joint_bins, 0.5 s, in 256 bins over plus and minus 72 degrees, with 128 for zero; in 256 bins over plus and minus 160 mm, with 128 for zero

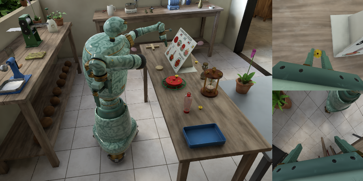R joints 114 -13 63 121 11 138 12, 307 -453 242, 0 0 -100, 0 100 0, 110. L joints 128 112 -103 74 -122 95 -54, 296 758 65, 34 8 -94, 23 -97 0, 23. Torso joints 234. Base. Camera 807 -1085 845, -36 73 -58, 91 41 -5

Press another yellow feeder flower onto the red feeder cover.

129 128 128 128 127 128 128 255 125 145 137 184 116 141 162 1 126 128 128 128
